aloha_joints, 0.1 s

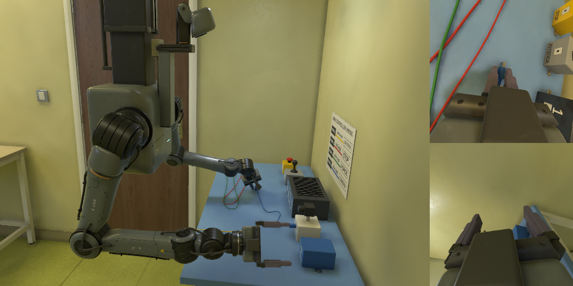R joints -24 -3 -1 121 -6 -5 60, 498 -197 202, 99 10 3, 8 -45 -89, 94. L joints -12 37 5 93 13 -70 102, 414 637 27, 22 65 -73, 90 16 41, 18. Torso joints 461. Base. Camera 388 -1035 720, -11 96 -27, 99 12 2
[-0.214, 0.651, 0.092, 1.620, 0.226, -1.218, 1.782, 0.19, -0.425, -0.055, -0.024, 2.117, -0.106, -0.096, 1.050, 1.00, 0.461, 0.000, 0.000, 0.000]

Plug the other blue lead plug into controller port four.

[-0.189, 0.649, 0.078, 1.592, 0.219, -1.221, 1.777, 0.19, -0.428, -0.055, -0.024, 2.120, -0.107, -0.096, 1.052, 1.00, 0.461, 0.000, 0.000, 0.000]
